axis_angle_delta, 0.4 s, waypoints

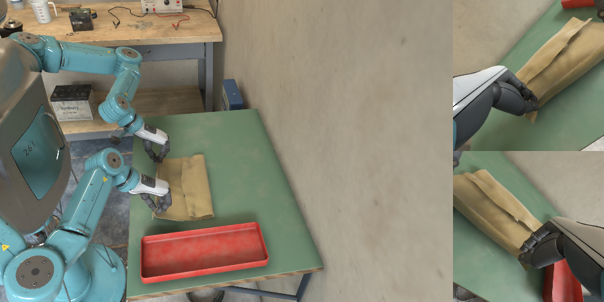R 451 -93 35, 0 0 -100, 99 12 0, 0, tips 16 37 125, 22 50 125, 5 49 125. L 428 105 36, 0 0 -100, -99 -12 0, 0, tips 15 -37 125, 21 -51 126, 4 -48 125. Base. Camera 606 -689 788, 4 74 -67, 100 -3 3

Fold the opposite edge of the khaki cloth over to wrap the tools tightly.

right position: 2.3 0.3 3.4; rotation: -0.84 -0.54 -0.01 0.2; thumb: 0.0 1.0 -0.3; index: -0.1 -0.7 -0.3; middle: 0.0 -0.2 -0.1
left position: 2.2 0.3 3.3; rotation: -0.02 0.74 0.68 0.6; thumb: 0.1 -1.0 -0.3; index: -0.1 0.9 -0.3; middle: 0.0 0.3 -0.1
base: 0.0 0.0 0.0
